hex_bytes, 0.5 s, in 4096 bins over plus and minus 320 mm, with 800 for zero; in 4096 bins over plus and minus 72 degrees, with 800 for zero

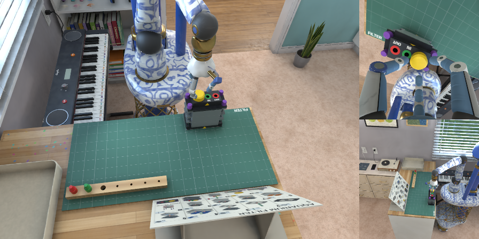R 83 665 625, 2 100 -3, -100 2 -2, 52, tips 0 -34 147, 29 17 146, -30 17 147. Base. Camera 873, 2 81 59, 100 -2 0

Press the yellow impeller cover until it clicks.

800800800800800800B138008228087ED7F38088127F3806800800800
